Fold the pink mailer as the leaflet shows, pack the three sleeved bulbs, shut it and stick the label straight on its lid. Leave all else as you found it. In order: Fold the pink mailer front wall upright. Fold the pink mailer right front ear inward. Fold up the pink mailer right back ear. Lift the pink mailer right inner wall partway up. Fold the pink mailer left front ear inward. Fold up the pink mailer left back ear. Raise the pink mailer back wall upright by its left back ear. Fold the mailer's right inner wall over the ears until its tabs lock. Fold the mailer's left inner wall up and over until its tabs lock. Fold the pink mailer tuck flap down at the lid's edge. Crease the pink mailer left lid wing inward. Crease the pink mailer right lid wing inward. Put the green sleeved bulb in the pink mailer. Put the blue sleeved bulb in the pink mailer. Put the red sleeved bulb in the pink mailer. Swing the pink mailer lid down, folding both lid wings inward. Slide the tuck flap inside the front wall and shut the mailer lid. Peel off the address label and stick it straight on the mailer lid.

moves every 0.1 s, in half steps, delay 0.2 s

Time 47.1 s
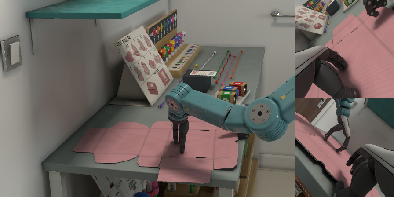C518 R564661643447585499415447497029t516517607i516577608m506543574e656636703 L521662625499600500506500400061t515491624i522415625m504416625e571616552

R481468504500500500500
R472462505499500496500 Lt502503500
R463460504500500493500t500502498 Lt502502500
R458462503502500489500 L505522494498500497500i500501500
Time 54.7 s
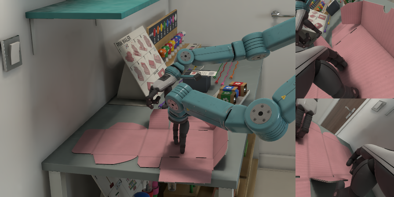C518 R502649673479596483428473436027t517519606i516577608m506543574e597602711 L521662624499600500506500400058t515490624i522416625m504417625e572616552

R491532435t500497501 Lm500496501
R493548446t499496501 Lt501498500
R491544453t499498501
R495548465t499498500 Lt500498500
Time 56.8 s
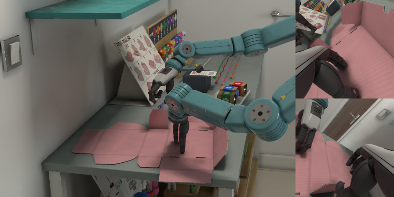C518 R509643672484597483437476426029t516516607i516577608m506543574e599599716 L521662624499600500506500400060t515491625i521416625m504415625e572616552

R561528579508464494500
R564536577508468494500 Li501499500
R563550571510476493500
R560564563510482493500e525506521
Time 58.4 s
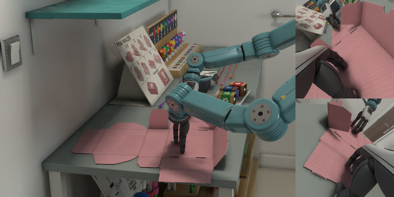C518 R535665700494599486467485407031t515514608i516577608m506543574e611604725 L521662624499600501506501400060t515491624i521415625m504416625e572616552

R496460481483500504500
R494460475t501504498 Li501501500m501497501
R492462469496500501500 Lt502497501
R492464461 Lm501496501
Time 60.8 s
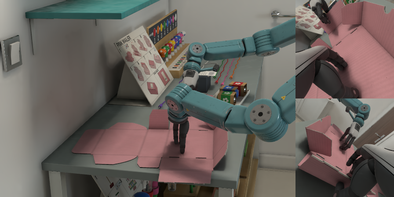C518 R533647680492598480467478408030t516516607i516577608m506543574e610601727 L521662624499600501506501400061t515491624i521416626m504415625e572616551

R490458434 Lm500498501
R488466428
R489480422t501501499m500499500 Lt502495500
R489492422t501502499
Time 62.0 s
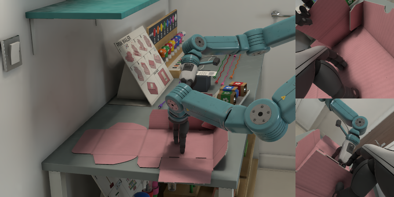C518 R529636650492598480467478408031t516515607i516577608m506544576e599599717 L521662624499600501506501400061t515491624i521416625m504415625e572616551

R499504506m501497498 Lm499499501
R501494526496502501500
R506482550492502503500t501503498
R508476570t501502498m500498498
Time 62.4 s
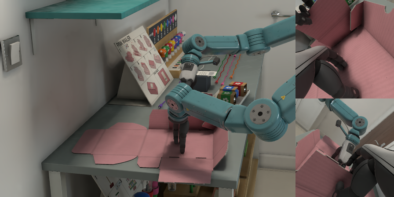C518 R529635652492597479467477408028t516517607i516577608m507543575e600599719 L521662624499600500506500400060t515491625i521416625m504415625e571616552

R509476582 Lt502494500
R508470577503502498500t500499500m499501500
R508464563507504495500t499497501m500502501
R510468532508514494500m500502501 Lm500499501
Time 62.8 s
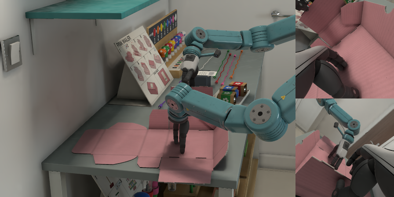C518 R532629668490597477467476409025t517519606i516577608m506542573e607597726 L521662624499600500506500400060t515491625i521416625m504415625e571616552

R514482502507526493500
R518494484505534494500 Lt502493499m500500501
R519502479504536495500e523488523
R521508478504538495500
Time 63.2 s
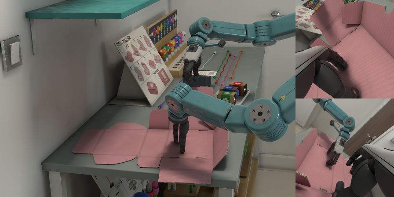C518 R535624671491598484451482415029t516517607i516577608m506543574e611593732 L521662624499600500506500400060t515491625i521416625m504415625e571616552

R518508477504538495500
R520508476504538495500
R521508478503538493500 Lt501496500
R521508478503538493500
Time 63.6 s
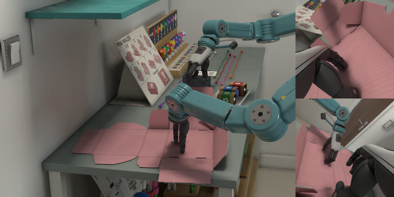C518 R540625666491599490429486431029t516517607i516577608m506543574e614592734 L521662624499600501506501400058t516489624i521416625m504415625e572616551

R518508477504538495500 Lt501497501
R518508477504538495500
R518508477504538495500 Lt500498501
R519508479504538495500
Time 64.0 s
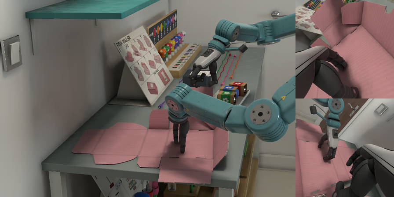C518 R544627661492600494412491453029t516517607i516577608m506543574e613594732 L521662624499600501506501400057t516488624i521416625m504416625e572616552

R518506477504538495500 Lt500499500
R518506477503536493500
R517508478504534495500
R511506487502522496500 Lt500500501
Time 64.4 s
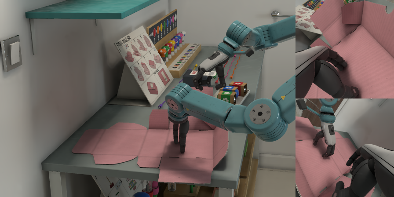C518 R549628657495600499402495478029t516517607i516577608m506543574e608598726 L521662624499600500506500400058t516489624i521416625m504416625e571616552

hold
Lt500501500
hold
Lm500498501
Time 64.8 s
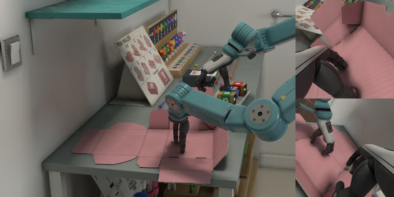C518 R551629655497600500401497488029t516517607i516577608m506543574e605600723 L521662624499600500506500400058t516489625i521416625m504416625e571616552

Rt500498504i500503505m500500504 Lt500501500
Rt503491512i500512514m499502520
Rt500482516i502522516m498522542 Lt499502500
Rt498476511i504523509m498555544 Lm500497501
Rt499482504i505513502m499553527
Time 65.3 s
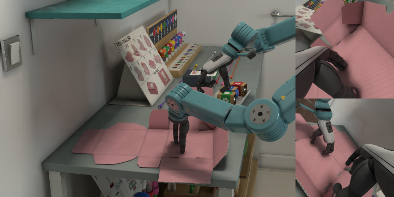C518 R550628655497600500401497488047t518507619i516592622m505547598e605600723 L521662624499600501506501400058t515489624i521416625m504416625e572616552

Rt500490500i504505500m500538508
Rt499496500i502501500m500518500 Lt499503500
hold
Rt499499500 Lm501496501
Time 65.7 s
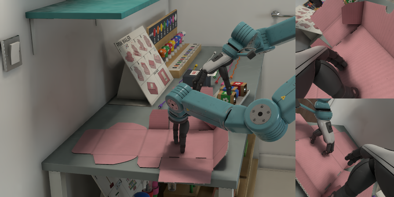C518 R550628655497600500401497488096t516489623i521606624m504603626e605600723 L521662624499600501506501400058t515490624i521416625m504416625e572616552

R500506493501504502500
R504522478500514507500
R508538463501524512500
R511548453502530516500 Lt499504500
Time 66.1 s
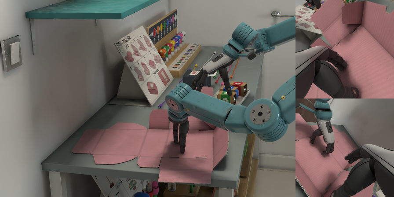C518 R551630653495600500400495492096t515488623i521606624m504607626e605602721 L521662624499600501506501400058t516490624i521416625m504416625e572616552

R509554454500530517500 Lt499504501
R505566465499522513500e504542458
R497574482500512507500e511530477 Lm500495501
R485564496 Lt498505500
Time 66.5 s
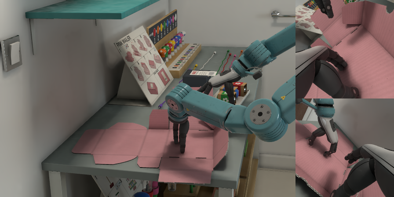C518 R552642644484599503402484512096t515488623i521606624m504607626e604612710 L521662624499600500506500400058t515489625i521416625m504416625e571616552

R474542501
R466510504 Lt499506500
R460488506
R454484508 Lt499506500
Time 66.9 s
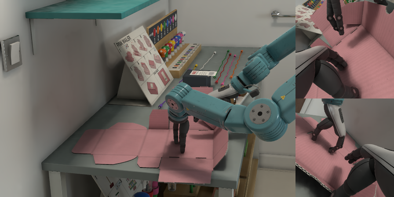C518 R548650644483598503402483514096t515486622i521606624m504607626e605614709 L521662624499600500506500400058t515490625i521416625m504416625e571616552

R457492506499500498500t500502501
R468510503499500496500
R481528501501500494500t500503501
R496542501500500490500e502504496 Lt499507499
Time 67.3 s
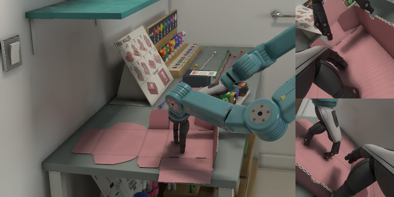C518 R540649645485599503402485514096t515486622i521606624m504607626e602612708 L521662624499600500506500400058t515490625i521416625m504416625e571616552

R504546499497500485500t500503501e503504498
R509542499496500481500t500503501
R509536496498500480500 Lt499506500
R509532496498500480500
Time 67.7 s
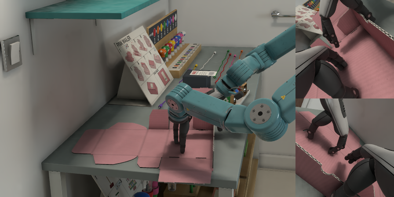C518 R541657645495600501401495514096t515488623i521606624m504607626e602613707 L521662624499600501506501400061t515492624i521416625m504416625e572616552

R509530496497500482500
R510526497497500485500 Lt500504500
R510522497499500488500
R512524499500500490500m501498501 Lt500503500
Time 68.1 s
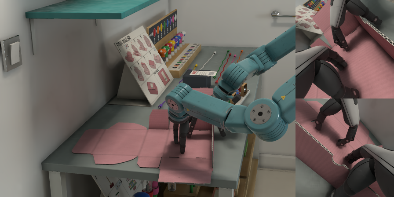C518 R544662644507600499401507514096t515489623i521606624m504608625e602614705 L521662624499600501506501400061t515492624i521416625m504416625e572616552

Rt499500500 Lm500495502
Rt500499500m501494502
Rm501493503 Lt500503501
Rm501492503 L503514493t500502501
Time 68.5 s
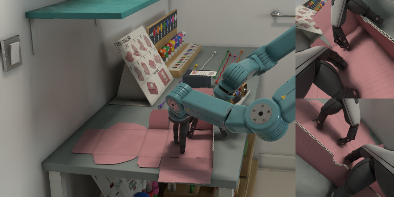C518 R545662644507600500401507514096t515489623i521606624m503611624e602614705 L521662624499600501506501400061t515492624i521416625m504415625e572616552

Rt500499500m502491503 L501490492
Rm502490503 L500458490
R506522501m502490503 L497418490t501498500m500501500
Rm502490503 L504402482503496500500m500504498
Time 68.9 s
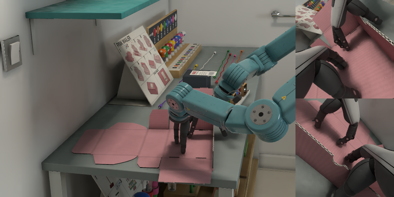C518 R545662644506600500401506514096t515487623i521606624m504610624e602614705 L522659623500600500506500400065t514494625i521416625m504411627e571616550

Rm502489503 L522412469507484503500t501497499
L539434455510474503500m500503499
Rm502489503 L551462447512470504500
Rt501501500m502488503 L554482445515468504500
